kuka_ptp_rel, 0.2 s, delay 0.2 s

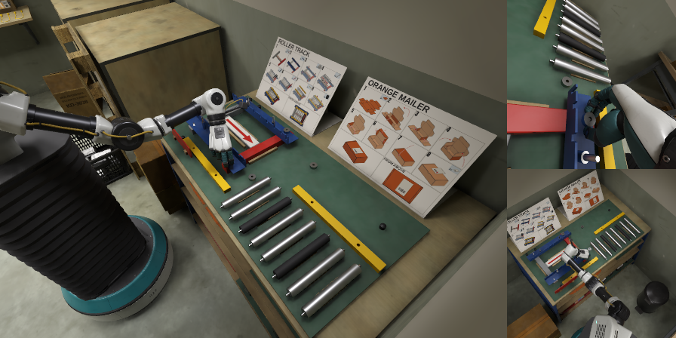R joints 46 24 46 -17 -109 113, 465 -542 60, 0 0 -100, -71 -70 0, 23, tips 10 28 124, 25 65 125, 4 67 125, -10 40 59, -21 40 54. Torso joints 332. Base. Camera -34 -1068 757, 53 43 -73, 58 -81 -6

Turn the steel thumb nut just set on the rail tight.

PTP_REL {A1 -7.32, A2 1.85, A3 11.13, A4 2.41, A5 4.88, A6 -12.77}
GRIP(31.5)
SET_thumb({thumb_x 1.2, thumb_y 0.7, thumb_z 0.6})
SET_index({index_x -0.2, index_y -1.8, index_z -0.1})
SET_middle({middle_x 0.6, middle_y -1.7, middle_z 0.0})
SET_ring({ring_x 0.0, ring_y -1.1, ring_z 0.8})
